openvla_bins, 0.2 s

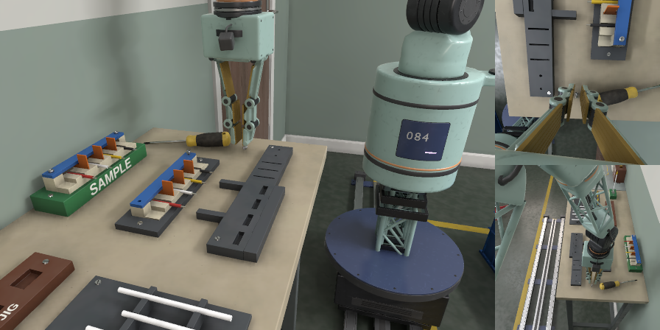R -12 -70 769, 2 89 46, -92 -16 36, 14. Base. Camera 336, -2 -89 -46

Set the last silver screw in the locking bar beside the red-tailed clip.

129 133 131 128 128 128 20 128 128 128
